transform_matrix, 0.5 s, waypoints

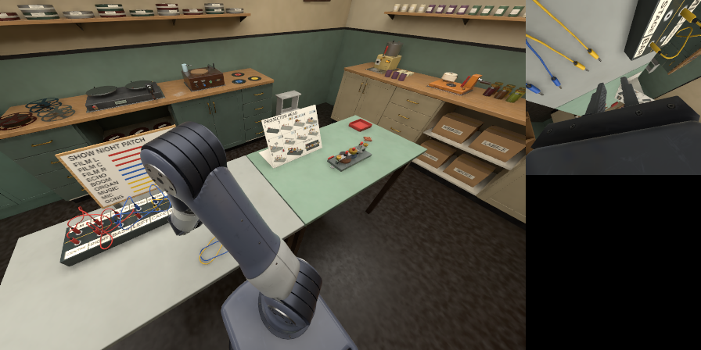R 477 38 136, 46 -61 -65, 89 32 32, 29. Base. Head -31 45. Camera 10 112 762, 60 -37 -71, -52 -85 0
matrix: -0.013 0.889 0.457 0.477 0.724 0.324 -0.609 0.038 -0.690 0.323 -0.648 0.136; gripper: 0.029
base: 0.000 0.000 0.000
head: -0.549 0.787

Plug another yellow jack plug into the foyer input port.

matrix: -0.301 0.886 0.352 0.467 0.574 0.463 -0.676 0.034 -0.762 -0.001 -0.648 0.076
